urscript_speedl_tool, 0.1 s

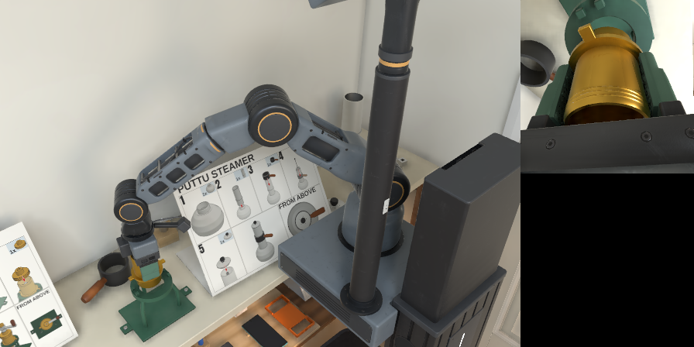R -282 879 835, 1 100 0, 46 0 -89, 57. Base. Camera 1040, -1 60 80, 100 2 0

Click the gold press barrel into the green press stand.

speedl(in_tool([0.003, 0.003, 0.024, 0.00, 0.00, 0.13]), a=5)
rq_move(128)
set_base([0.000, 0.000, 0.00])
